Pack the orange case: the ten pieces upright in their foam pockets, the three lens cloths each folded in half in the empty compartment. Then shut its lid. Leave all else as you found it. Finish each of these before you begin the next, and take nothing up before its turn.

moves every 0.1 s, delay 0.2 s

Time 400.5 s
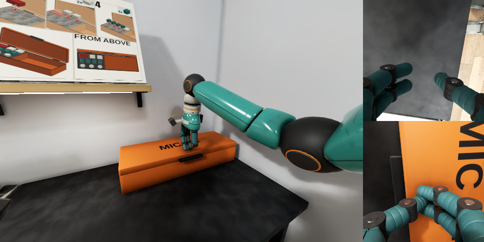C515 R509558360494599514458485590000t500497642i512501644m488501644e560526299 L440560267494599512542514410026t500522645i512478646m488479646e385496214 E475515

R501508499t500522485i500482490m500482490
R501503498t500520487
R501497498
R501491498501500501500t500520488i500482491
R502485497506500503500t500520487i500482490
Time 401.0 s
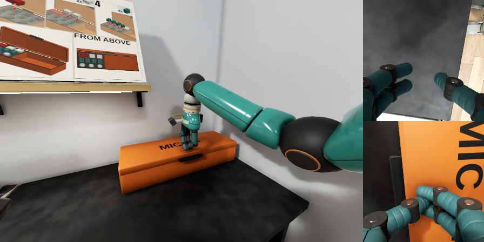C515 R510558359494599513458486590000t500500641i512500643m488500643e560526299 L440560267494599512542514410026t500522645i512478646m488479646e385496214 E475515

R504486493509500504500m500483490
R506489488512500505500t500517488i500485491m500485492
R507492485513500506500t500512492i500489494m500489495
R505496490508500504500t500506496i500494497m500494497
Rt500500499i500499500m500499500
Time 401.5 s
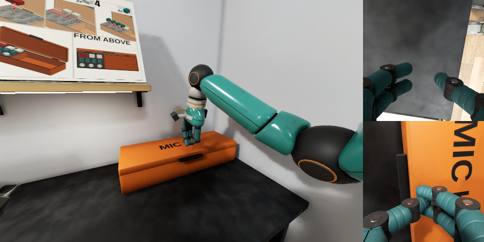C515 R511550355487595529460469586000t500500641i512499644m488500644e568533293 L440560267494599513542514410026t500522645i512478646m488479646e385495214 E475515

Rt500495502i500504502m500504502
Rt500495502i500504502m500504502
Rt500495501
R500501499i500503501m500503501
R501501498t500490503i500509503m500509503 Lt500510500i500491500m500491500
